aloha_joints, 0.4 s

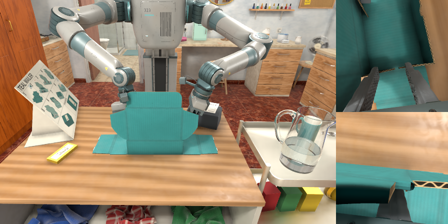R joints 88 19 -120 85 78 -46 76, 693 -62 47, 24 16 -96, -2 -99 -17, 0. L joints 70 35 -85 86 87 -66 -44, 656 127 76, 1 -35 -94, -100 2 -2, 53. Torso joints 702. Base. Camera 1380 72 547, -88 -1 -47, -1 100 1
[1.224, 0.610, -1.489, 1.502, 1.524, -1.149, -0.764, 0.41, 1.536, 0.340, -2.090, 1.489, 1.364, -0.804, 1.328, 0.00, 0.702, 0.000, 0.000, 0.000]

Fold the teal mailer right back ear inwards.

[1.212, 0.598, -1.498, 1.479, 1.521, -1.148, -0.773, 0.42, 1.572, 0.397, -2.112, 1.600, 1.317, -0.802, 1.392, 0.00, 0.704, 0.000, 0.000, 0.000]
